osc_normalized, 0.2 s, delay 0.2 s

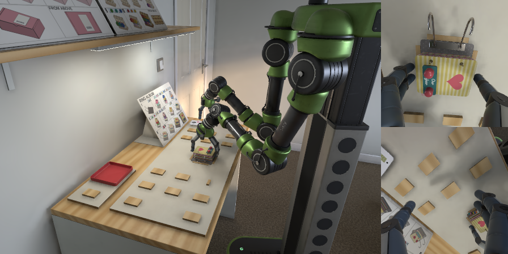R 378 -396 953, 0 0 -100, -65 76 0, 114, tips 0 -66 145, 12 65 147, -12 65 147. L 389 -189 867, -1 1 -100, 96 -28 -1, 114, tips 0 66 146, 12 -65 147, -12 -65 147. Base. Camera 403 982 1515, 5 -91 -40, -100 -6 1

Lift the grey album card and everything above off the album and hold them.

[0.000, 0.000, 0.000, 0.000, 0.000, 0.000, -0.81, 0.000, 0.000, 0.000, 0.000, 0.000, 0.000, 0.000, 0.000, 0.000, 0.000, 0.000, 0.000, 0.000, 0.000, 0.000, -0.81, 0.000, 0.000, 0.000, 0.000, 0.000, 0.000, 0.000, 0.000, 0.000, 0.000, 0.000, 0.000]
